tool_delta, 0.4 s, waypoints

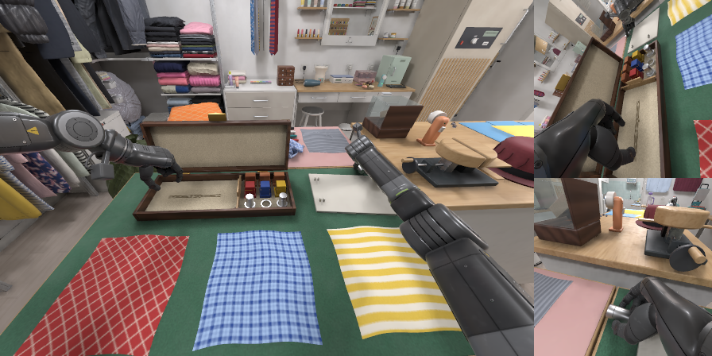R 406 451 612, 0 85 53, 100 0 -1, 13, tips 15 26 124, 15 65 126, 6 43 74, -10 40 66, -21 39 59. L -283 342 384, -10 98 14, -79 1 -61, 26, tips 15 -19 124, 15 -75 125, 6 -43 74, -10 -40 66, -21 -39 59. Base. Head -3 30. Camera 1269, 1 64 77, 100 -1 0

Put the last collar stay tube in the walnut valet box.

R500500500500500500487t500507499i501493498m500500497r500500497l501500497 L500500500500500500499t500500500i500500500m500500500r500499500l500500500 B500500500
